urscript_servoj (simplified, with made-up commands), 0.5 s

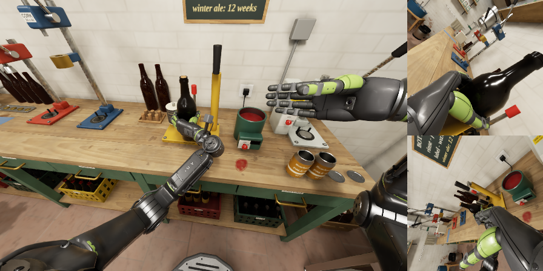R joints 56 33 3 130 -91 91 -60, 371 -110 407, -6 100 -4, 91 4 -41, 96, tips 15 -12 123, 21 106 124, 4 106 125, -13 107 122, -28 104 102. L joints 36 -1 -38 90 -68 -90 152, 614 155 184, 99 17 1, 17 -99 0, 80, tips 14 6 124, 20 -89 125, 3 -89 125, -13 -90 122, -29 -90 109. Torso joints 417. Camera 108 10 513, 74 10 -67, 13 -99 0
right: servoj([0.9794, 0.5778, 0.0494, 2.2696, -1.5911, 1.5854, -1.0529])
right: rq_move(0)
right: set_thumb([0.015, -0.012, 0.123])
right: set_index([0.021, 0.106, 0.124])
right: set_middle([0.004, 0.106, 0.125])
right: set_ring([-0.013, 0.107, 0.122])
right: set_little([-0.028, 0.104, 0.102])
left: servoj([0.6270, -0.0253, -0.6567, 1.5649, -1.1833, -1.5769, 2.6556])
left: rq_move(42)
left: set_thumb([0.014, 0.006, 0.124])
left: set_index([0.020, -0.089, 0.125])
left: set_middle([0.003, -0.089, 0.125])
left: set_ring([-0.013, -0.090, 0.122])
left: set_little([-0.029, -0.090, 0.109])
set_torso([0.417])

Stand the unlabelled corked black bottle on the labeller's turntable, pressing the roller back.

right: servoj([0.9789, 0.5791, 0.0522, 2.2729, -1.5888, 1.5859, -1.0504])
left: servoj([0.7340, -0.0197, -0.6839, 1.3959, -1.1078, -1.5609, 2.7467])
left: rq_move(81)
left: set_thumb([0.019, -0.039, 0.124])
left: set_index([0.020, -0.063, 0.123])
left: set_middle([0.004, -0.075, 0.123])
left: set_ring([-0.012, -0.082, 0.121])
left: set_little([-0.028, -0.086, 0.109])
